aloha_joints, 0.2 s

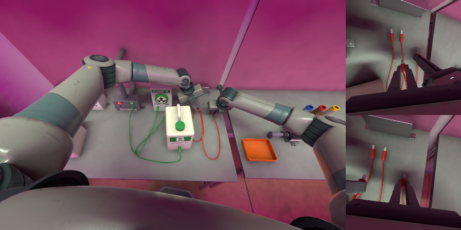R joints 59 33 -85 91 48 -67 53, 674 -158 15, 32 6 -95, 19 -98 0, 14. L joints 76 18 -102 82 87 -48 82, 639 -56 77, 5 -42 -91, 30 -86 41, 14. Torso joints 855. Base. Camera 128 11 729, 56 10 -82, 17 -99 0
[1.323, 0.306, -1.779, 1.439, 1.511, -0.845, 1.434, 0.11, 1.038, 0.567, -1.483, 1.588, 0.846, -1.170, 0.931, 0.11, 0.855, 0.000, 0.000, 0.000]

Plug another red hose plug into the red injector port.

[1.360, 0.322, -1.788, 1.480, 1.485, -0.862, 1.482, 0.00, 1.089, 0.595, -1.470, 1.657, 0.885, -1.218, 0.945, 0.00, 0.855, 0.000, 0.000, 0.000]
